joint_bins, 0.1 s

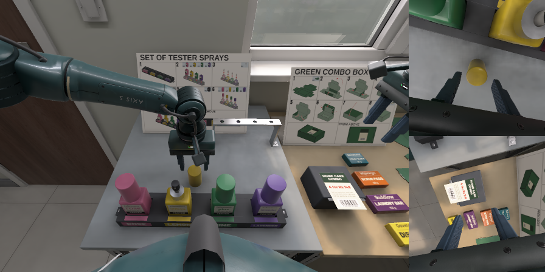R joints 94 74 -80 99 -86 104 -64, 423 -412 224, -1 0 -100, 100 -1 -1, 54. L joints 101 17 -113 100 -83 69 -100, 418 29 84, 0 0 -100, 0 100 0, 57. Torso joints 373. Base. Head 0 45. Camera 111 0 504, 71 0 -70, 0 -100 0

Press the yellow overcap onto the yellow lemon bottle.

128 128 128 128 128 128 128 125 125 127 126 127 125 125 129 132 128 128 128 128 128 128
